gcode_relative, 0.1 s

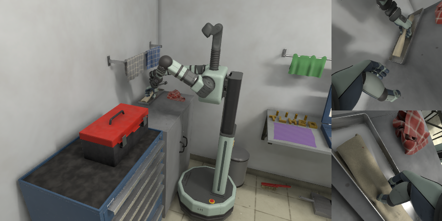R 654 -241 923, 54 13 -83, -84 -3 -54, 10, tips 13 23 105, 18 46 106, 2 45 107, -10 58 102. L 530 31 1030, -1 0 -100, -91 42 1, 51, tips 13 -8 104, 17 -71 105, 3 -71 105, -11 -71 102. Base. Camera -175 1589 1734, 31 -84 -44, -93 -36 2

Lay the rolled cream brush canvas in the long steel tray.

T1 G91 G1 X-0.3 Y0.0 Z0.6 A0.0 B0.0 C0.0 S33.0
T1 M100 (thumb) 0.0 -1.5 0.0
T1 M100 (index) 0.0 3.0 -0.6
T1 M100 (middle) 0.4 1.3 -1.0
T1 M100 (ring) 0.0 0.9 0.0
